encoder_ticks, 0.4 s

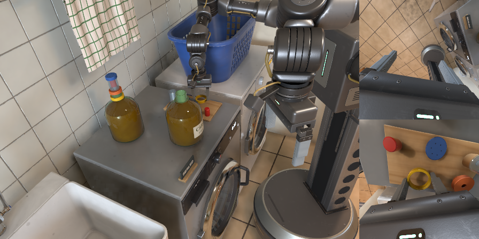R joints 104 39 -123 110 -63 3 -92, 491 -295 55, 0 1 -100, 94 -34 0, 56. L joints -24 147 30 87 -84 50 117, 480 435 421, 0 0 -100, 0 -100 0, 110. Torso joints 748. Base. Camera 736 831 857, -9 -78 -63, -97 20 -12
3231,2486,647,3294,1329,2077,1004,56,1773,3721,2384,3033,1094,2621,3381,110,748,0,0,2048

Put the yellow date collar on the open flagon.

3355,2462,700,3302,1241,2210,1042,46,1771,3716,2387,3039,1098,2616,3388,110,752,0,0,2048
